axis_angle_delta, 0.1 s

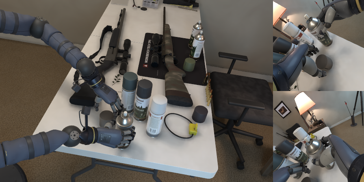R 732 146 114, 32 87 -37, 94 -34 0, 58, tips 15 12 124, 21 84 125, 4 85 125, -12 85 121, -28 80 109. L 642 235 75, 1 0 -100, -97 26 -1, 80, tips 15 1 124, 21 -94 126, 4 -94 126, -13 -95 121, -28 -96 106. Camera 801 -518 879, -4 76 -65, 99 14 10

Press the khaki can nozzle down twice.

right position: 0.0 -0.1 0.0; rotation: -0.31 0.85 -0.43 0.1; gripper: 4.4; thumb: 0.1 4.0 -1.1; index: -0.1 -2.4 -0.3; middle: 0.0 -1.4 -0.2; ring: 0.0 -0.6 0.0; little: 0.0 0.0 0.0
left position: 0.1 0.0 4.9; rotation: 0.35 0.92 -0.15 0.2; gripper: 8.0; thumb: 0.0 0.0 0.0; index: 0.0 0.1 0.0; middle: 0.0 0.0 0.0; ring: 0.0 0.0 0.0; little: 0.0 0.0 0.0
